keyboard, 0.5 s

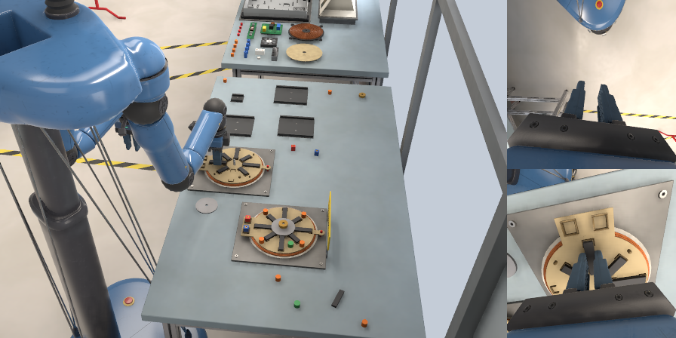R -131 1272 1539, 0 100 0, 11 0 99, 14. L -456 1283 1635, 0 100 0, -97 0 24, 25. Base. Camera 2174, 0 65 76, 100 0 0

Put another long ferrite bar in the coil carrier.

R> f1 z11
